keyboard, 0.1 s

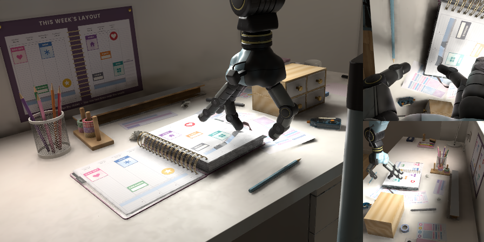R 136 302 712, -2 100 2, -74 -3 67, 65, tips 0 -44 169, 30 123 158, 0 45 172, -30 123 159. Base. Camera 361, -3 36 93, 100 9 0

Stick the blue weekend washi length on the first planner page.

> d2 s1 q1 z3 thumb 0 -1 2 middle 0 1 2
